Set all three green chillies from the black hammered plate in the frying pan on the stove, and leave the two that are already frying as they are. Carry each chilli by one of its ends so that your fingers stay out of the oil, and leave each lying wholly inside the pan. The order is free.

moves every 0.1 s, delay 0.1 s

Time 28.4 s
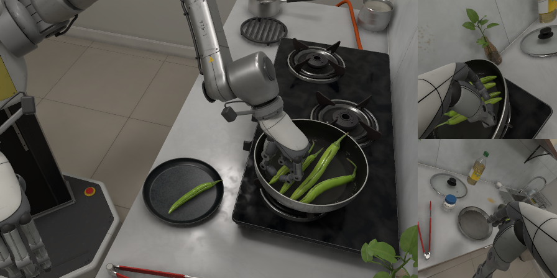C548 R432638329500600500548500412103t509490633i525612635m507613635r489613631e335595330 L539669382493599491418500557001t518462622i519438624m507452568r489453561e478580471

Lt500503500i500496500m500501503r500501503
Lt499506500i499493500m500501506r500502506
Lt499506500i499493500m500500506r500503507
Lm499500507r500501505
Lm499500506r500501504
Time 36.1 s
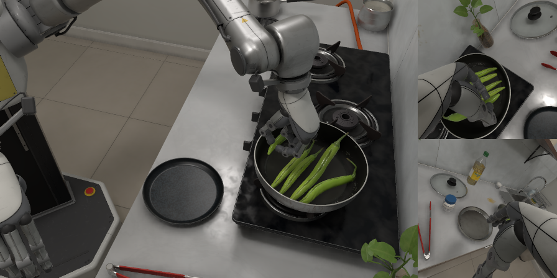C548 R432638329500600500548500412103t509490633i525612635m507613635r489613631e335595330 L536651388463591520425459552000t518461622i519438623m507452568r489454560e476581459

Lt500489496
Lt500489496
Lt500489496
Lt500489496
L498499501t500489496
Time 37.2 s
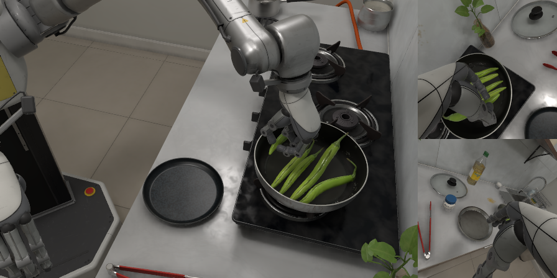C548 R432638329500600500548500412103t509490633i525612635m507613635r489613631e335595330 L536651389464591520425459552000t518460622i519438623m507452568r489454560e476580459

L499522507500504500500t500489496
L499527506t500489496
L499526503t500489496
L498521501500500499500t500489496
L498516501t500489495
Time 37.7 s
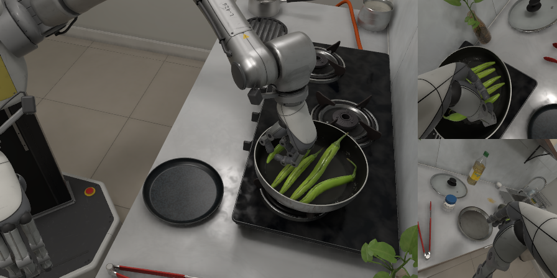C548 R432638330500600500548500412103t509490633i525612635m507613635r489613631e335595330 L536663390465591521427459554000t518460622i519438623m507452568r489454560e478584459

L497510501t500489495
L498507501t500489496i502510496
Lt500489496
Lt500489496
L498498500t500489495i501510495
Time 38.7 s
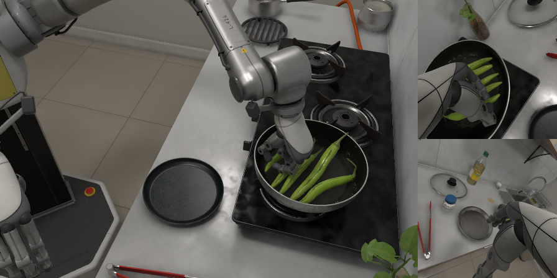C548 R432638329500600500548500412103t509490633i525612635m507613635r489613631e335595330 L536667390465591521427460555000t518461622i519438623m507452568r489454560e479585459

Lt500488495
Lt500488495
Lt500488495
Lt500488495
Lt500494498i501505498
Lt500501500i500501500
Li500499500
hold
Lt500501500i500499500
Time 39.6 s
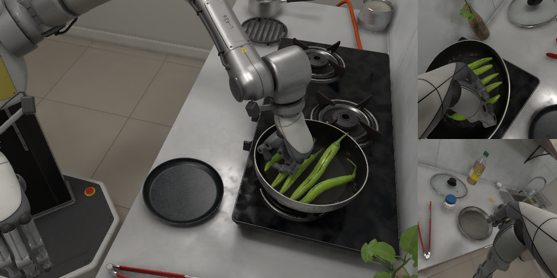C548 R432638329500600500548500412103t509490633i525612635m507613635r489613631e335595330 L536667390465591521427459554001t518462622i519437624m507452568r489454560e479585459

Lt499503500i499496500m500501504r500501503
Lt499507500i499493500m500501506r500502506
Li499494500m500500506r501503507
Lm500500507r500501506
Lm500500506r500500505
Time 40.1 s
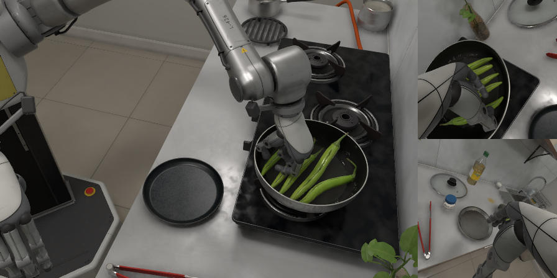C548 R432638329500600500548500412103t509490633i525612635m507613635r489613631e335595330 L536667390465591521427459555011t517468622i518430624m507453575r489457568e479585459

L498495501m500500502r500500503
L499488501m500500502
L500480501
L501473501
L501466501
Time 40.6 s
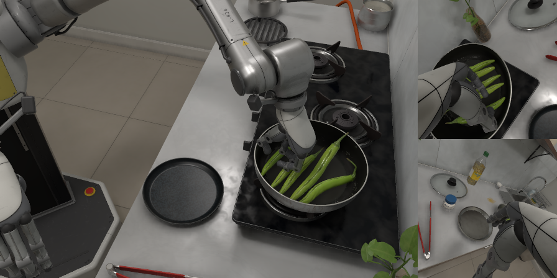C548 R432638329500600500548500412103t509490633i525612635m507613635r489613631e335595330 L536661390465591521427460555011t516469622i518430624m507453580r489457571e478583460

L502462500
L501468500
L500482500
hold
hold
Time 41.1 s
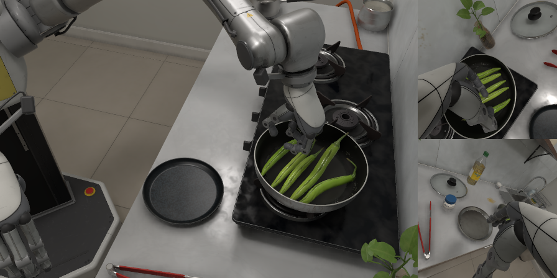C548 R432638329500600500548500412103t509490633i525612635m507613635r489613631e335595330 L538649390465591521427460555011t516469622i518430624m507453580r489457571e477581459

hold
hold
L481490509497500495500t500502500i500498500
L463481517495500490500t499505500i499495500
L450475523492501488500t499508500i499492500
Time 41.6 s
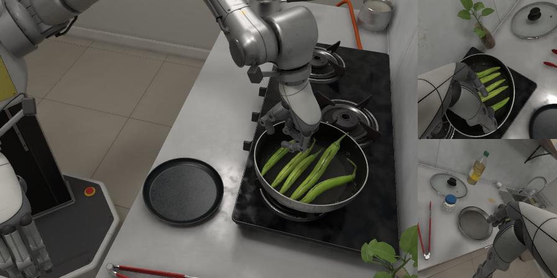C548 R432639329500600500548501412103t509490633i525612635m507613635r489613631e335595330 L532646393472594518424466556015t516471622i518427624m507453580r489457571e476575472

L447474524491501488500t499510500i499490500
L446476523491501487500t498511503i499490503
L448478522492500487500t498510506i500490506
L452480520493500489500t497514510i500491509
L459481518494500491500t497511508i500490508
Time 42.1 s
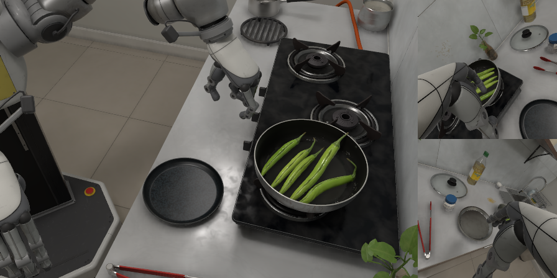C548 R432638329500600500548500412103t509490633i525612635m507613635r489613631e335595330 L507634403495600502420495560041t513488629i516410631m507453580r489457571e477586507

L473487512497500494500t498511505i500490505
Lt499507501i500490501
L497498501t499509500i500490500
Lt498510499i500490499
Lt498510499i500492499
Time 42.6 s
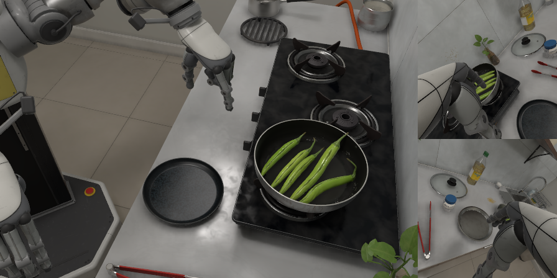C548 R432638329500600500548500412103t509490633i525612635m507613635r489613631e335595330 L500632406500600500420501560066t510504634i516392635m507453580r489457571e479593511

hold
L499499502t500502500
L499499502
hold
hold
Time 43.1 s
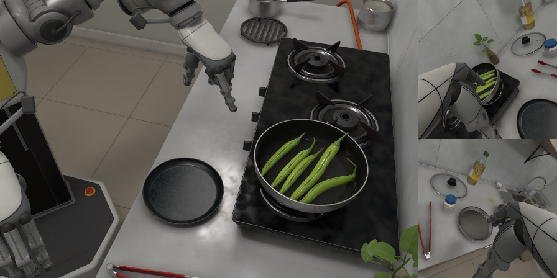C548 R432638329500600500548500412103t509490633i525612635m507613635r489613631e335595330 L501632406500600500420500560074t509510633i516388634m507453580r489457571e479594511

hold
hold
hold
hold
hold
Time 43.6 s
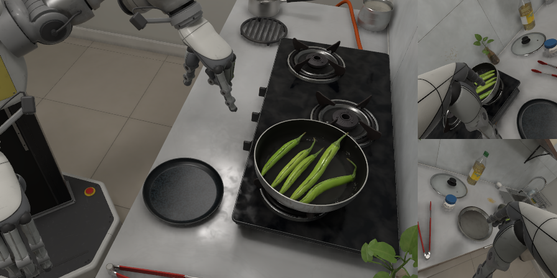C548 R432638329500600500548500412103t509490633i525612635m507613635r489613631e335595330 L501632406500600500420500560074t509510633i516388634m507453580r489457571e479594511

hold
hold
hold
hold
hold
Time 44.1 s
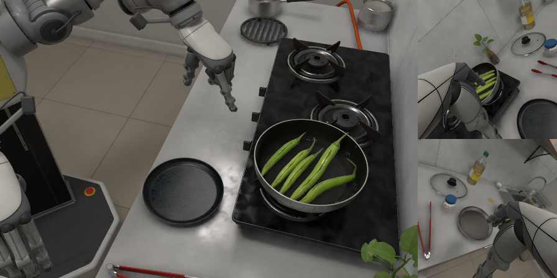C548 R432638329500600500548500412103t509490633i525612635m507613635r489613631e335595330 L501632406500600500420500560074t509510633i516388634m507453580r489457571e479594511

done
